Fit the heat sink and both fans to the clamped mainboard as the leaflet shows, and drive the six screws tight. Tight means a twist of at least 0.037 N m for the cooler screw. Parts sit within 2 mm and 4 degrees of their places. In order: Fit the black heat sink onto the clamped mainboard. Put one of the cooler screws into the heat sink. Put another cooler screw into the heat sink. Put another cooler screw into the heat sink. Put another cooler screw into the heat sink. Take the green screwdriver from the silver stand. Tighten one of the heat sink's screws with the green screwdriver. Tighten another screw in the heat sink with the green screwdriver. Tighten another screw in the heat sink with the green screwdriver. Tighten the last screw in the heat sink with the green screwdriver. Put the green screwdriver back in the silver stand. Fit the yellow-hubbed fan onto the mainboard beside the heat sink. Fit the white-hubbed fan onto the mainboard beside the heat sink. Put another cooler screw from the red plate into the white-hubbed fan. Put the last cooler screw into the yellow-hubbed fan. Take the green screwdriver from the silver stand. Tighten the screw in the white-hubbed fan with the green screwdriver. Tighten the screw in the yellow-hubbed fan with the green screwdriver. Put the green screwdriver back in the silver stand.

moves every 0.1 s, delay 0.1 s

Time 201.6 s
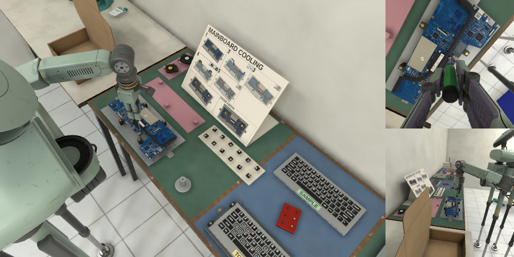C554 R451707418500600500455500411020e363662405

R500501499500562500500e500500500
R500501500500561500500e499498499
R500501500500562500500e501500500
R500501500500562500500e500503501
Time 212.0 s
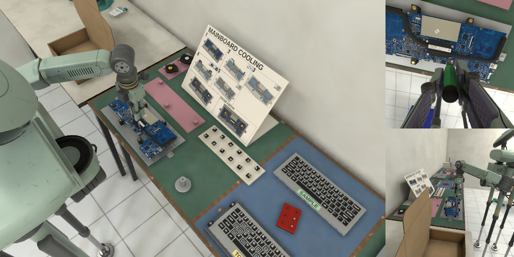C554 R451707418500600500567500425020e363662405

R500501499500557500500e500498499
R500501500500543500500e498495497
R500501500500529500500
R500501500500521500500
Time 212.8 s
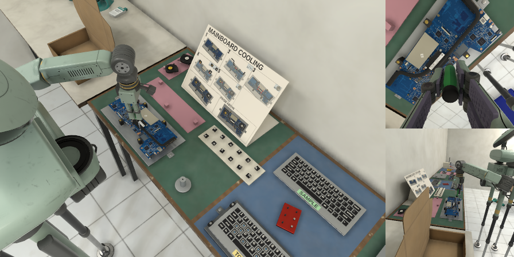C554 R451708418500600500481500402020e363662405

R500501499500549500500e499501500
R500501499500557500500e500505502
R499501499500559500500e499503500
R499501500499560500500e499502500
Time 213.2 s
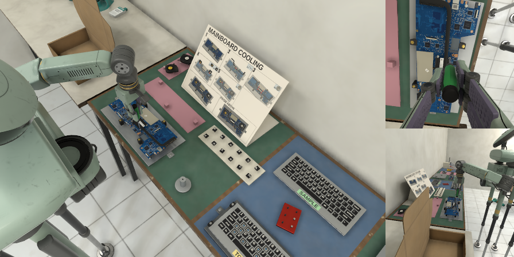C554 R451708418500600500420500441020e363663405

R499501500499559500500e499502500
R499501500500559500500e500499499
R500501500500559500500e500500500
R500501500500559500500e500498499
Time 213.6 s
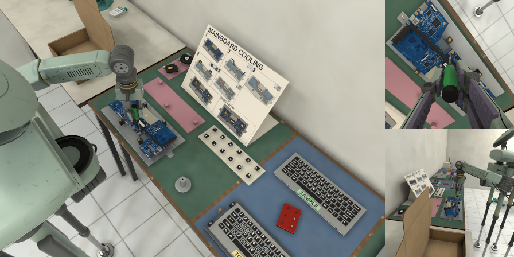C554 R450708418500600500402500519020e362663405

R500501500500560500500e500498499
R499501500500559500500e499502500
R500501500500556500500
R500501500500536500500
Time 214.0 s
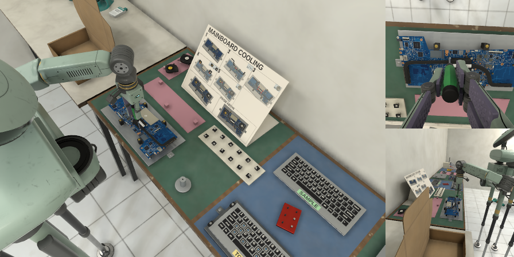C554 R450708418500600500447500585020e362664405

R500500500500492500500
hold
hold
hold
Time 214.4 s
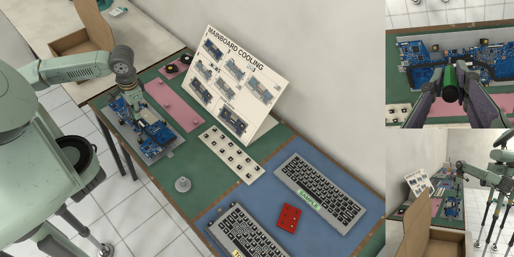C554 R450708418500600500442500581020e362664405

hold
R500496500
R500493500500499500500
R500492500
R501493500
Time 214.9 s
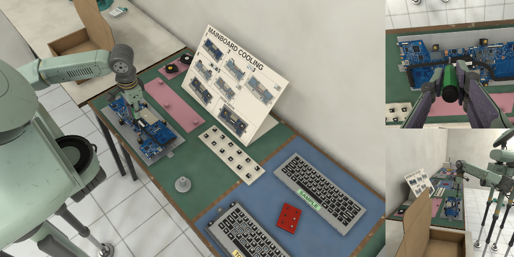C554 R450706418500600500441500581020e363663405

R503488497e503489499
R508480491
R519478480
R530481469500498500500
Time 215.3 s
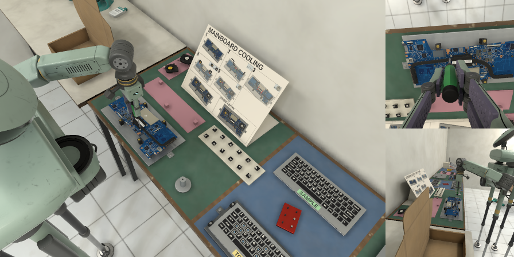C554 R452700415500600500441500581020e366657406

R539486459499488501500
R541491455499476500500e542471515
R543495450499465500500e551484523
R542498449499459499500e558497528
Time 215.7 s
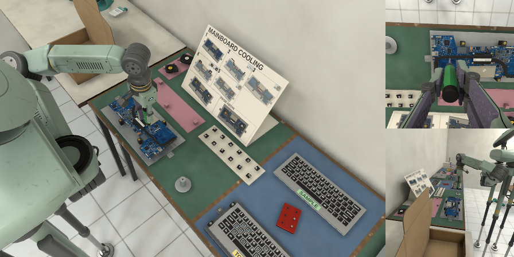C554 R468694399499600501424499565020e383646413

R540501449499456500500e562500527
R538503448499456500500e566500522
R534507450499459499500e564502516
R530509453499463499500e561503511
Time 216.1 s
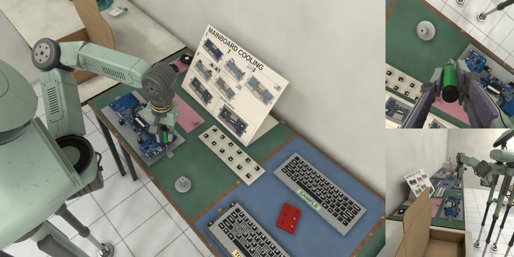C554 R484695378499600500401499512020e409645422

R525511461499474499500e556511510
R519513471499487500500e544512507
R511515483e528513505
R505514492e514512505
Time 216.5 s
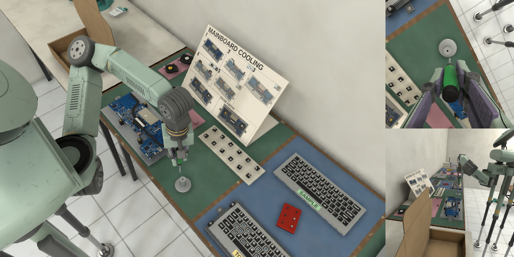C554 R494700364499600499402499481020e428648425

R501509497e506510504
Re501504502
hold
hold
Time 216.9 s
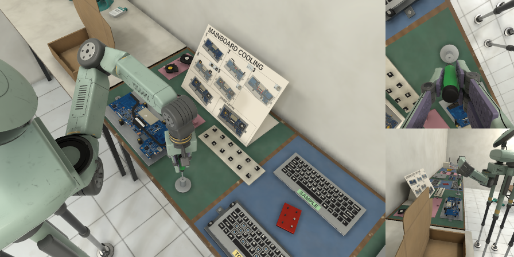C554 R494703363499600498402499481020e429651426

R501501500
R501502500
R501504500
R500505500
R500508500
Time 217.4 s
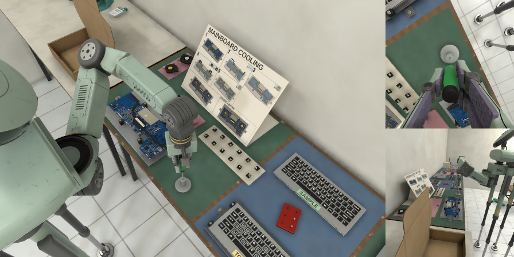C554 R495704363499600498402499481020e430651426

R500511500
R500515500
R500517500
R500516500
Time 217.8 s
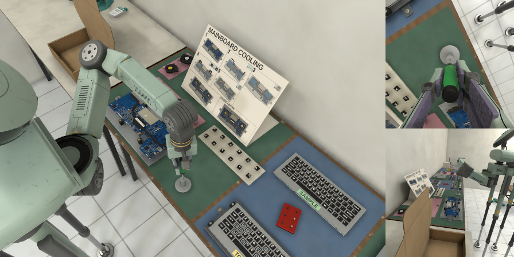C554 R494709363499600498402499481020e430654427

R500513500
R499509500
R500505500
R500502500
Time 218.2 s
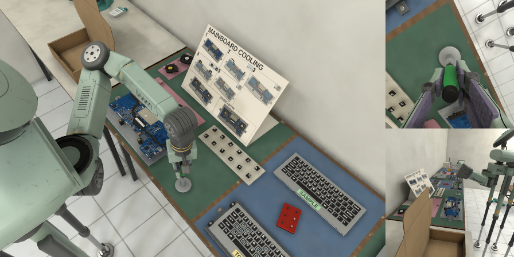C554 R494714363499600498402499481020e430655427

hold
R500500500
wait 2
R500500500500500500516
hold
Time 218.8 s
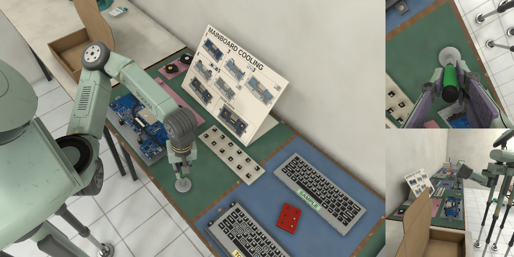C554 R494714363499600498402499481020e430655427

hold
hold
hold
hold
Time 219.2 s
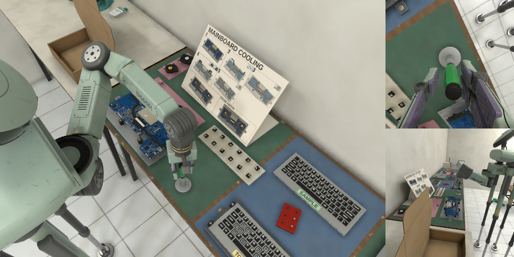C554 R494714363499600498402499481036e430655427

R500495500
R500486500
R500476500
R500468500
R500468500
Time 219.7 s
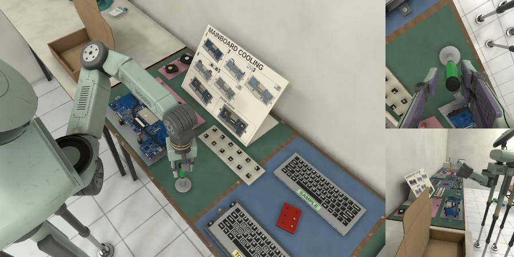C554 R494707363500600498402499481036e430652426

R500473500
R500483500
hold
R500499500
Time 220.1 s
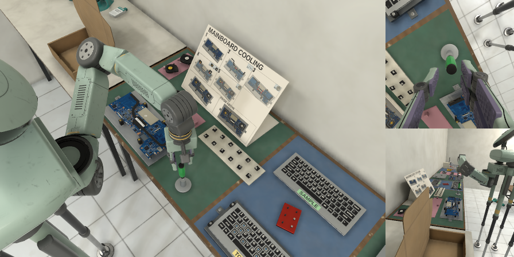C554 R494698363500600498402499481036e429649425

hold
hold
R500488500
R500478500
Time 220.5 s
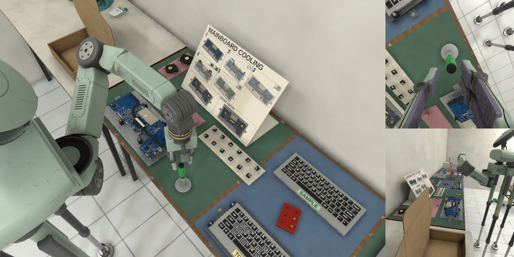C554 R494696363499600498402499481036e429649425

R500480500
hold
hold
hold
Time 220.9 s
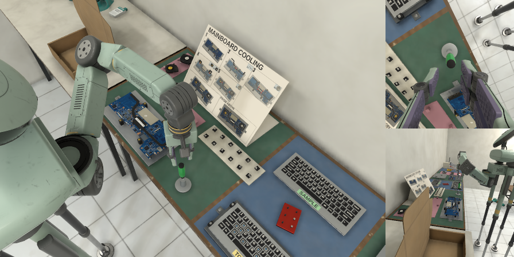C554 R494691363499600498402499481036e429647424

hold
B501504500
B503511500
B505520500
B506528500
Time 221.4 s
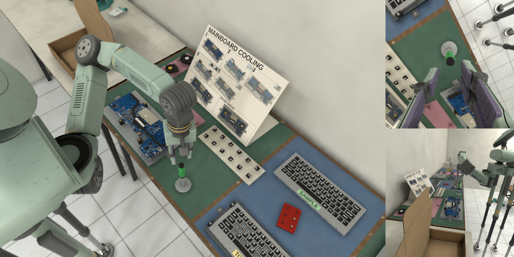C554 R493691366499600498402499481036e428647427

B507534499
B509538499
B510540500
B510541500
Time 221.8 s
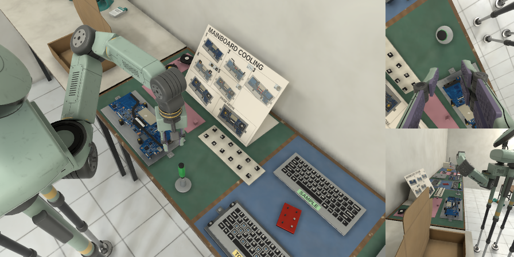C554 R486691379499600498402499481036e421647441

B509539500
B508536499
B507531499
B505524500
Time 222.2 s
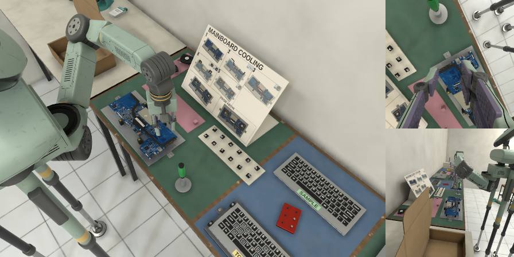C554 R479691393499600498402499481036e414647454

B504516500
B502507500
hold
hold
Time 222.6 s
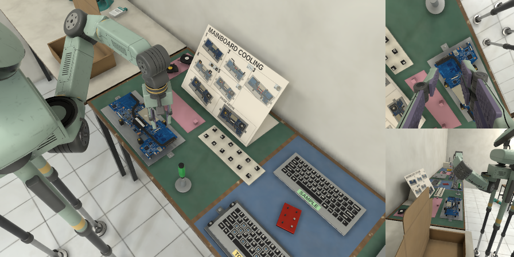C554 R477691397499600498402499481036e412647458

hold
hold
R499503512500501500531
R497506525500502500500
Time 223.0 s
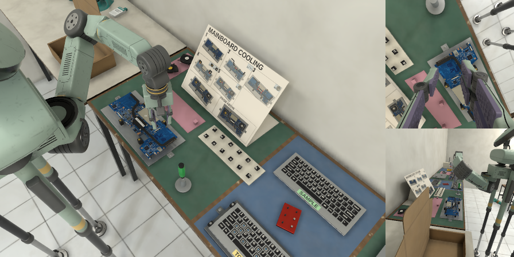C554 R477692398499600498402499482036e411648459

R496510539500502500500
R495513549500503500500
R495515557500504500500e462517504
R495515560501505500500e460509500
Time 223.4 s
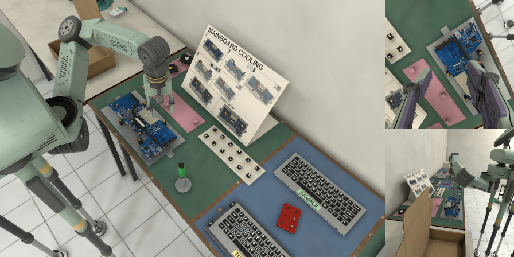C554 R475697417499600498401499486066e399657462

R495515561501504500500e462499495
R496516562501504500500e469503496
R497516564501504500500e477511499
R498516563501505499500e485518502
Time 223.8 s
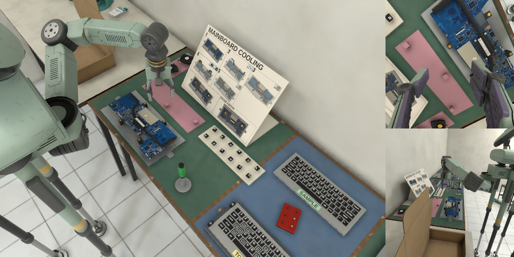C554 R473703442499600498400499492067e386660461

R499517563501505500500e488505499
R500516563501504500500e492499498
R501515562502504500500e499502500
R503516563502504499500e505511504
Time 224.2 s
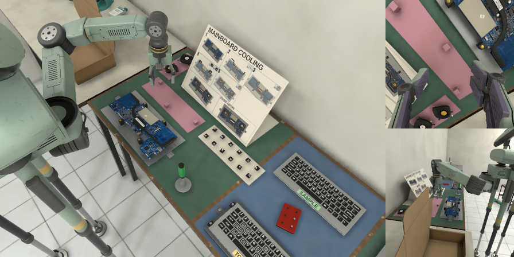C554 R472710467499600498400499499067e383663461

R506516563502505499500e512513506
R508516562501505499500e516511506
R509517562501505500500e521511506
R509519560501504500500
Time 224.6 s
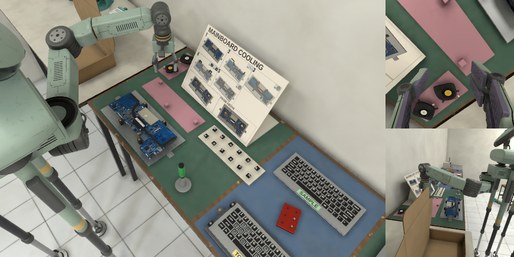C554 R474716493500600498400500506067e390668464

R509521554502504500500
R508522547502503499500
R506522535502503499500
R505522524
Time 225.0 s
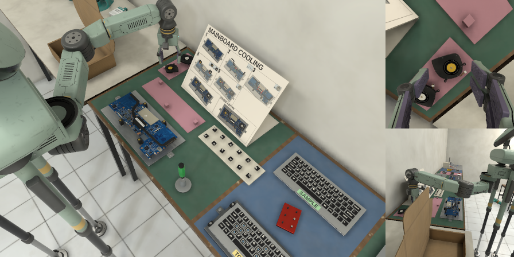C554 R476725512500600499401500510067e400673466

R504519513
R503514505501501500500
R502507501
hold
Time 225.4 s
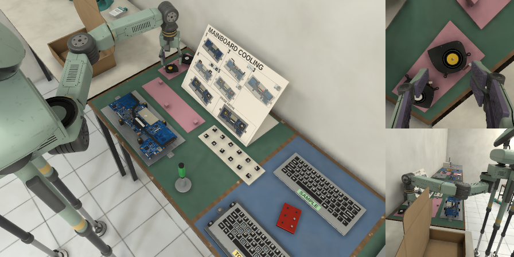C554 R477731516500600500401500512067e402676466

hold
hold
R499504500
R498508501500499499500
R498509501
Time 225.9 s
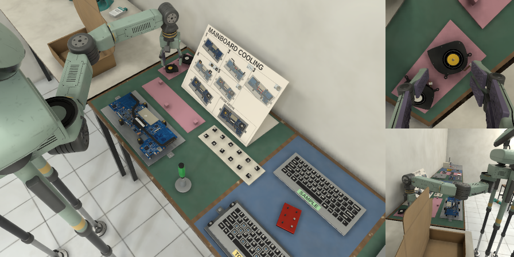C554 R477733516500600500401500511067e401677466

R500506501
hold
hold
hold
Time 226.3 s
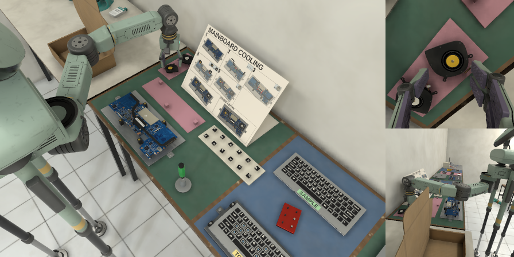C554 R477735516501600500401501511067e401678466

R500500500500500500483
hold
hold
hold
hold
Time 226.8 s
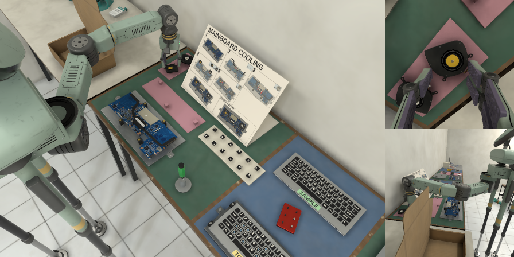C554 R477735516501600500401501511056e401678466

hold
hold
R500500500500500500492
hold
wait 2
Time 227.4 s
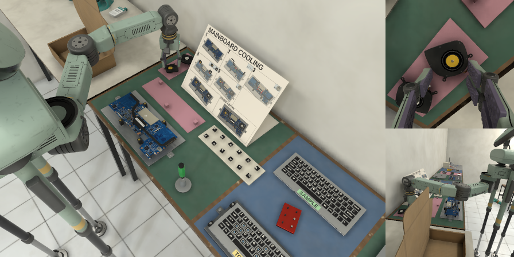C554 R477735516500600500401500511056e401678466

hold
R500498500
R500494500
R500489500
R499486499500499500500
R497482496500494500500
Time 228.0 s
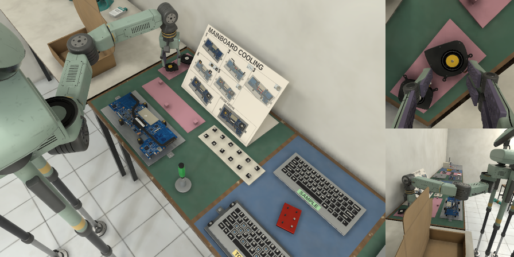C554 R477731516501600500401501511056e401676466

R493479491500487500500
R485479481500477501500
R475483469500469501500
R467489459499462500500
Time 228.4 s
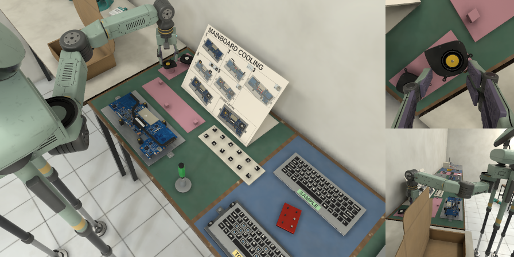C554 R471723508500600501402500482056e392671465

R462493453499457500500
R461497451498456500500
R461499450498455501500
R461500450498455501500
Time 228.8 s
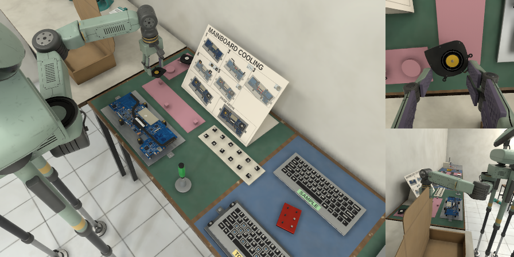C554 R456721489500600501430501429056e371667458

R460500449498455501500
R461500450498456500500
R462501451498455500500
R464503454499458500500
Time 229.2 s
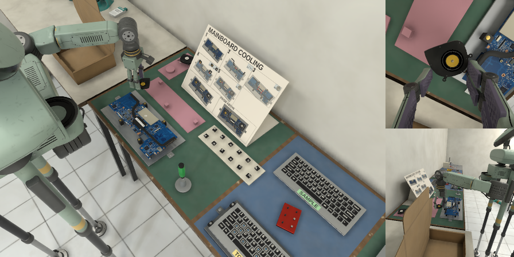C554 R440721468500600500486500401056e353661446

R468505459498463500500
R475508467498469500500
R481512475499475500500
R488514485499484501500
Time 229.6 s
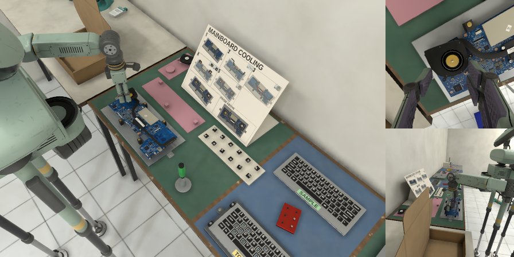C554 R430724454500600499531499405056e342658434

R495513493499491500500
R499507499
R500503500500499500500
hold
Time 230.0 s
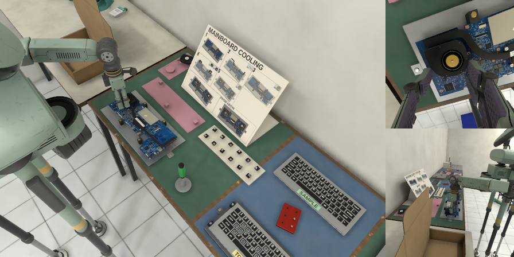C554 R428728452500600498538498408056e340659433

hold
hold
R500501500
R500503501
R501505501
